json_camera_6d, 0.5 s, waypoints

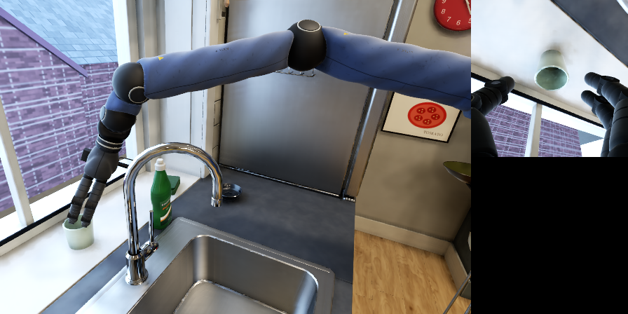R -391 124 733, -44 84 32, 14 42 -90, 104, tips 0 -64 176, 15 62 178, -15 62 178. Camera 570, 8 -91 -41
{"arm": {"position": [-0.391, 0.124, 0.733], "rotation": [0.889, 0.347, 0.300, 0.140, 0.416, -0.898], "gripper": 0.104, "thumb": [0.000, -0.064, 0.176], "index": [0.015, 0.062, 0.178], "middle": [-0.015, 0.062, 0.178]}}

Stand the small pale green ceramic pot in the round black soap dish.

{"arm": {"position": [-0.396, 0.136, 0.736], "rotation": [0.885, 0.353, 0.303, 0.142, 0.415, -0.898], "gripper": 0.104, "thumb": [0.000, -0.064, 0.176], "index": [0.015, 0.063, 0.178], "middle": [-0.015, 0.063, 0.178]}}
